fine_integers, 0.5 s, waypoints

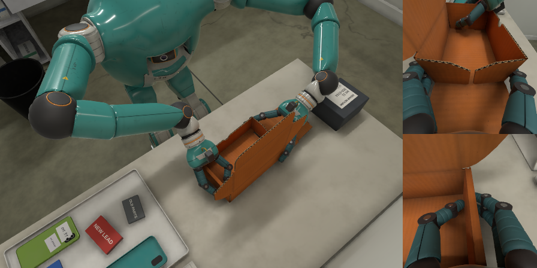R 599 -105 27, 79 2 -62, 4 -100 3, 10, tips 0 -17 143, 12 10 148, -12 10 148. L 550 90 33, 4 -88 -48, -100 -5 1, 126, tips 0 78 144, 12 -77 144, -12 -72 146. Base. Camera 820 -270 794, -45 24 -86, 55 84 -5
59917,-10547,2707,28177,771,13743,1004,0,-1740,14307,1152,993,14827,-1151,955,14843,54984,9040,3271,16159,-15269,9539,12610,0,7846,14359,1152,-7732,14393,-1151,-7201,14642,0,0,0

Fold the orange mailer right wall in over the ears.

59529,-11074,1896,28615,1238,13610,1228,0,-1924,14321,1151,1189,14840,-1152,1154,14875,55321,9098,3017,16128,-15396,9636,12124,0,6402,14916,1152,-7619,14469,-1152,-6240,14943,-3,-4,-1
